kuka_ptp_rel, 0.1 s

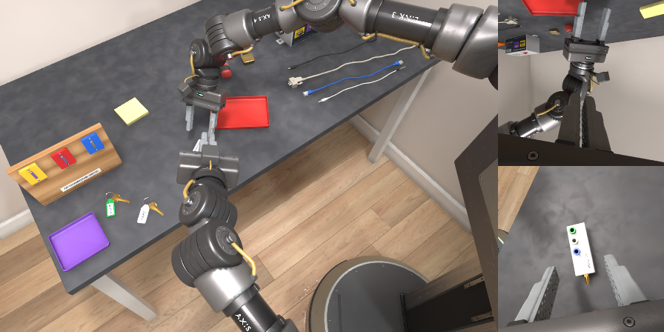R joints 87 32 -132 45 -28 48 -125, 679 -367 82, 12 48 -87, 96 -27 -2, 55. L joints 63 -1 -54 66 -46 -2 36, 618 -202 271, 16 -93 -33, 97 9 22, 4. Torso joints 783. Camera 502 226 888, 4 -52 -86, -100 -7 0

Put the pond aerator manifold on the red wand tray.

R: PTP_REL {A1 -0.14, A2 0.11, A3 0.12, A4 0.02, A5 0.23, A6 0.05, A7 -0.15}
L: PTP_REL {A1 0.01, A2 -0.02, A3 0.07, A4 -0.04, A5 -0.05, A6 0.05, A7 0.13}
L: GRIP(0.3)
